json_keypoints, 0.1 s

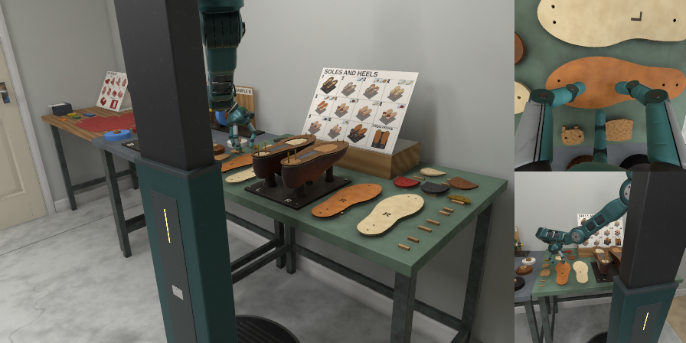R 435 312 69, -9 -25 -96, -84 54 -6, 54, tips 0 -35 153, 31 18 152, -31 18 152. Base. Camera -684 -817 553, 68 64 -35, 67 -74 -6
{"arm": {"points": [446.3, 342.3, 184.3, 465.8, 292.3, 70.8, 403.9, 332.0, 66.5], "thumb": [0.0, -34.9, 152.7], "index": [30.5, 17.6, 152.5], "middle": [-30.6, 17.7, 152.1]}, "base": [0.0, 0.0, 0.000]}

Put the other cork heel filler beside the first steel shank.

{"arm": {"points": [448.8, 344.0, 182.8, 468.0, 293.7, 69.3, 405.7, 333.6, 65.2], "thumb": [0.0, -35.1, 152.8], "index": [31.0, 17.6, 152.6], "middle": [-30.8, 17.9, 152.2]}, "base": [52.2, 2.2, 0.090]}
